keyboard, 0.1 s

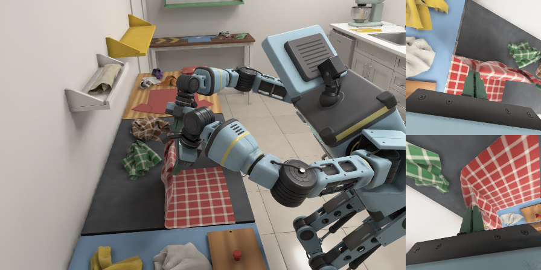R -136 604 1163, -29 89 -36, 92 16 -35, 2. L -108 587 894, -39 90 20, -8 -24 97, 2. Base. Camera 1600, -2 46 89, 100 4 0

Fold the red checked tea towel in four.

R> d12 f6 s1 e1 l1 x2 L> d12 f6 s1 l1 x2
